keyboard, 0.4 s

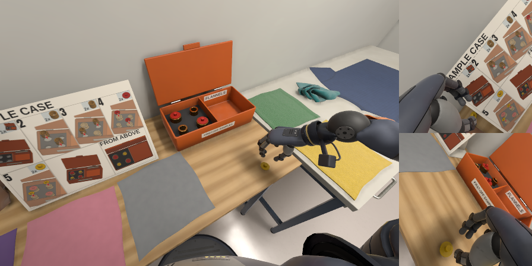R 244 461 285, 0 100 0, -85 0 53, 26, tips 16 26 124, 24 67 125, 6 67 125, -10 40 66, -21 39 60. L -528 275 161, 0 100 0, 12 0 -99, 26, tips 15 -26 124, 24 -67 126, 7 -67 126, -10 -40 66, -22 -39 59. Base. Head -8 50. Camera 1387, 0 77 64, 100 0 0

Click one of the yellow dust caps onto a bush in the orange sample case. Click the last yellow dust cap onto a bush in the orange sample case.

R> d1 f9 s1 x1 L> a72 f26 s3 e9
